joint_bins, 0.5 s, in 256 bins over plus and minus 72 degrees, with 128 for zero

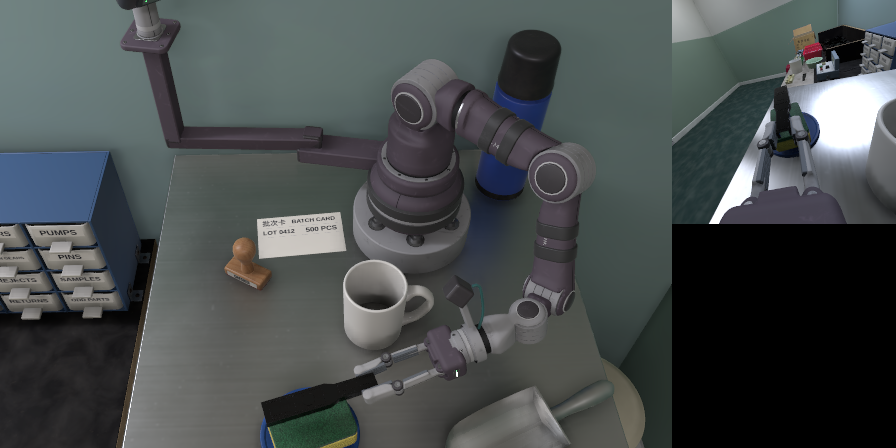R joints -58 84 -22 86 62 33 -93, 303 -19 84, 44 -88 -19, -89 -45 -3, 17. Camera 675 -1 788, -64 -11 -76, -16 99 0

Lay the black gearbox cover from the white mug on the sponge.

128 132 128 125 128 128 129 25
